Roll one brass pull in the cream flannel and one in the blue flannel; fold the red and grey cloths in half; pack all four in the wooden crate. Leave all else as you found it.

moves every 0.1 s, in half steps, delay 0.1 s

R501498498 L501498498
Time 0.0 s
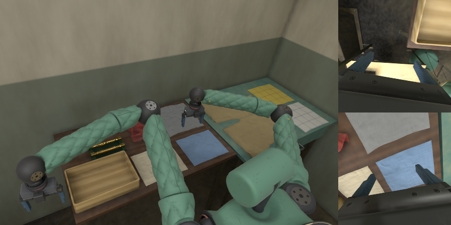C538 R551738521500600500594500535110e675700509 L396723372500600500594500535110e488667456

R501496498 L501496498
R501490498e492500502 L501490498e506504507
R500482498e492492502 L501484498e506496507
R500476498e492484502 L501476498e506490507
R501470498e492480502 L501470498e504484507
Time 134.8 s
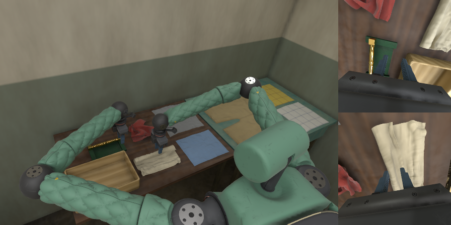C538 R504756480500600501548501412031e620658509 L450745486499600500548500412038e399685371

R573490478 L570502448
R555496480 L570508442
R537502483500500500497 L570512440498500499496e500510498
R527506485 L567516438e500508498
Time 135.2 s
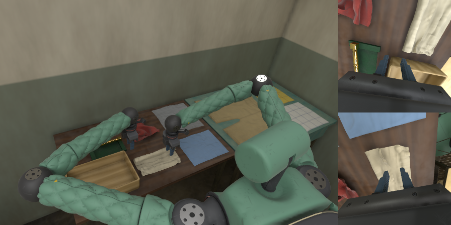C538 R519754476499600501548501413031e633655510 L465746475499600500548501412035e398686368

R527510483 L565518437e499508496
R523512484 L559520440500500500500
R519514487 L553520446500500500496
R514514490 L542524455
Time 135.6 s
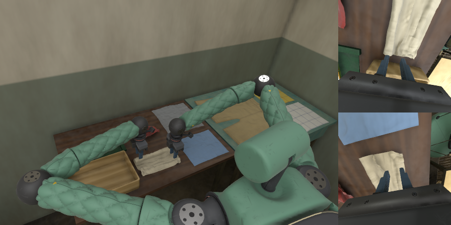C538 R524756473499600501548501413028e636656510 L478750463499600500548500412031e397687366

R511516493 L534526463
R505516497 L524526471
R504516499 L519528477
R502516500 L516532482
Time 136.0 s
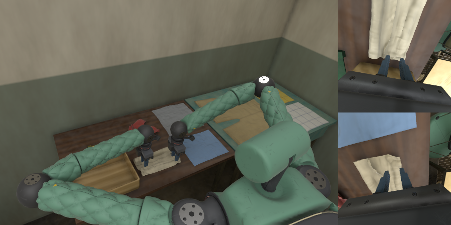C538 R526760472499600501548501412028e636658511 L484756455499600500548500412027e397690365

R502520500e486516501 L515536484
R502522500 L511536487e501516504
R502520500500500500500 L508536492e501516506
R504512499 L505522497e502508508
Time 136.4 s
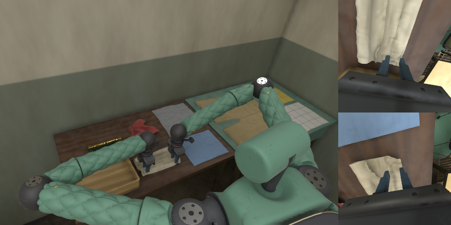C538 R526765472499600501548501412028e635661511 L487765451500600499548500412027e398694365

L501508498
hold
R501496498
hold
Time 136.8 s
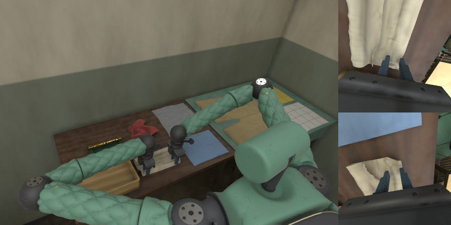C538 R526767472500600501548501412028e635661511 L487767451500600499548500412027e398694365

hold
R500498500
hold
L504496499
hold
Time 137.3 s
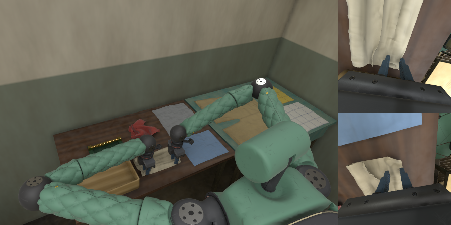C538 R525767472500600501548501412028e634661511 L487767451500600499548500412027e398694365

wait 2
R502504500 L502502500
R502508500 L500508502
R501512498 L500512502
R501510498 L500510502
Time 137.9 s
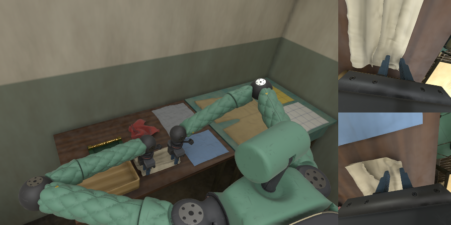C538 R525768472500600501548501412028e634662511 L487768451500600499548500412027e398695366

R503506497
R504502499500500500494 L502502500500500500493
R502502501 L500502502
R501502504500500500490 L499502502500500500493
